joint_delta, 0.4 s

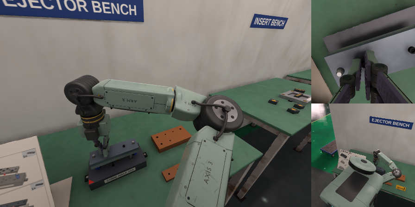R joints 54 113 -68 119 -59 97 81, 586 83 124, 0 0 -100, -16 -99 0, 4. Torso joints 591. Base. Camera 243 -24 496, 84 -24 -49, -27 -96 0

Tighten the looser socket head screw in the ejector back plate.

R499500499497502504686496 B500500500
